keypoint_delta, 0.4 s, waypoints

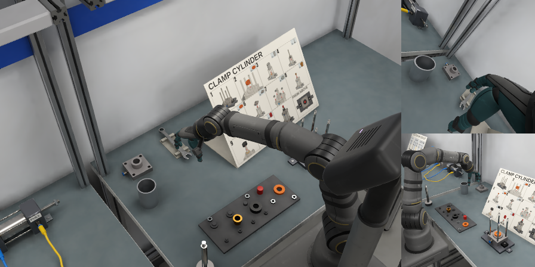R -69 1071 945, 0 100 0, -74 0 67, 72, tips 13 -3 105, 20 81 106, 6 82 105. Base. Camera 1220, -2 72 69, 100 3 0

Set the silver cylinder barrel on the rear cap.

R382510431500500509499500493t500500500i500500500m500500500 B500500500
